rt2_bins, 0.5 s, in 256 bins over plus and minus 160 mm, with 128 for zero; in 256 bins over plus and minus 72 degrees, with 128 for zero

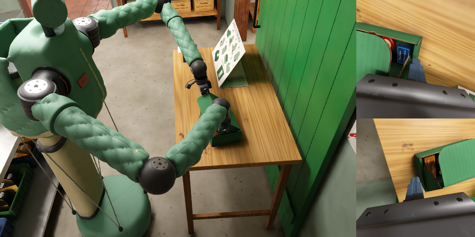R 754 13 157, 4 23 -97, -31 93 20, 0. L 666 291 110, 21 -15 -97, -26 94 -21, 0. Base. Camera 749 -1006 1263, -14 70 -70, 99 13 -7

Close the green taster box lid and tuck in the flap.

0 118 153 176 106 131 201 255 128 129 128 128 128 128 255 128 128 128
